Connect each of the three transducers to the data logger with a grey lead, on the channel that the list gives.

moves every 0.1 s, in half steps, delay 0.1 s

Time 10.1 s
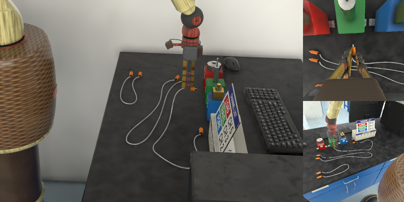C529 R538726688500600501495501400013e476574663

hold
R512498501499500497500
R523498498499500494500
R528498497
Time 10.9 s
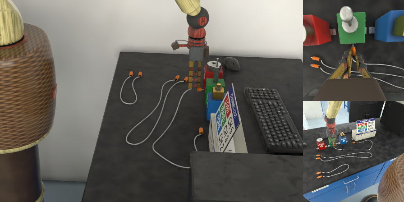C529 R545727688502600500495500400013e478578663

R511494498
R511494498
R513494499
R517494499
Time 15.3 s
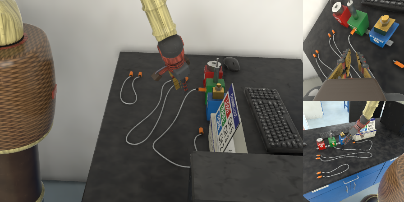C529 R531715661521580556563533429020e466566625

R501502426472450455500
R503502427459454461500
R508504431448458470500
R509506432439462476500
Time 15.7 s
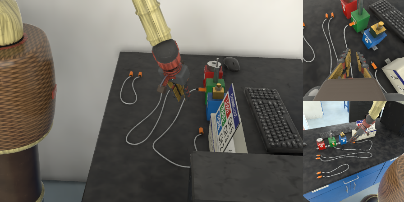C529 R531716646528584546588497453020e460567618

R515510438438468485500
R518512444443474491500
R521512449451480494500e536496529
R518514462463486497500e528508523
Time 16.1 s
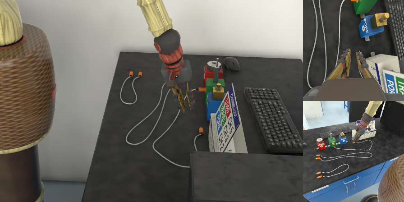C529 R534719634529594517595475480020e461562622

R517512475476492496500
R514512483484496499500
R510516485488496499500
R514516490490496501500
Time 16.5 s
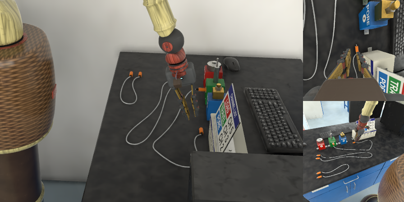C529 R538722628529596503595472490020e467563625

R512516486490496501500
R513516484491498499500
R510514488
R508506496
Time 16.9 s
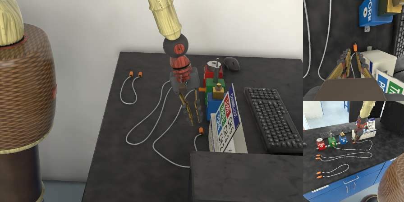C529 R541727626529596498596471494020e472565626

hold
hold
R497498498
hold
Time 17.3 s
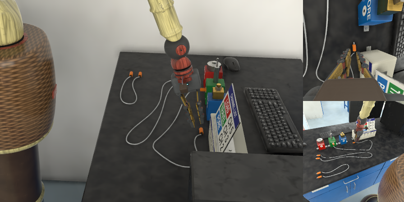C529 R542728626529596498596471494020e472568627

hold
hold
Re481520497
Re481520497
R496496499
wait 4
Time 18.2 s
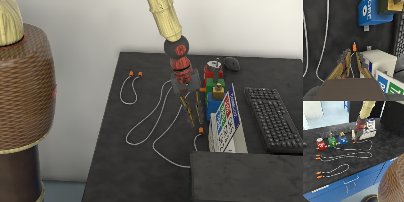C529 R542727626529596498595471494020e472567626

Re530494498
Re537492498
Re539492499
Re540492500
Re540492500
Re553486499
Re555484500
Re558484500
R491494499501500498506
R480490501503500499500
R461482508510500499500
R440474515523498498500
R421472517543496497500
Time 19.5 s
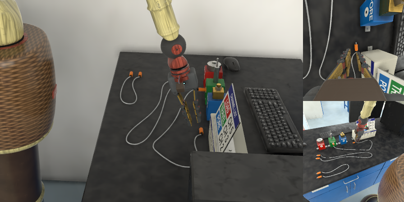C529 R538726627530596500595471493020e473564626

R396468530566494498500
R355466545590494502500
R332462554602494505500
R329462552595498508500
